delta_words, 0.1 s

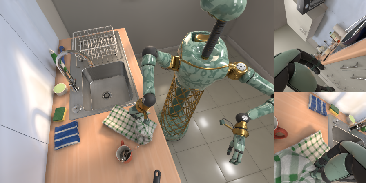R -27 683 291, 22 97 -7, -92 23 31, 0, tips 12 32 105, 18 42 105, 6 44 105. L 425 760 108, -22 82 -53, 24 57 78, 40, tips 13 -13 105, 18 -66 105, 4 -66 105. Camera 1771, -4 83 56, 100 4 0

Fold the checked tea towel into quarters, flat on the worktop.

R left 12 down 2 away 6 tipright 1t505533482i496478488m499491495 L right 0 open 1t500500500i500500500m500500500
